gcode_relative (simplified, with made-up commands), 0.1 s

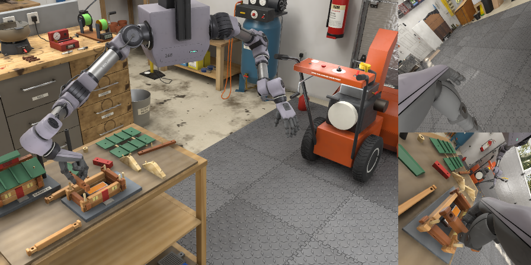R 425 -580 879, 34 10 -94, -38 93 -4, 12, tips 15 35 123, 22 62 125, 5 61 125, -12 43 56, -28 40 51. L 303 443 778, 0 0 -100, -100 0 0, 96, tips 15 12 123, 26 -105 124, 5 -106 125, -16 -106 122, -40 -102 103. Base. Camera 1709 -684 1755, -79 37 -49, 43 90 -1

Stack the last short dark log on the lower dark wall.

T1 G91 G1 X0.8 Y-2.3 Z-2.9 A0.0 B0.0 C0.0 S0.0
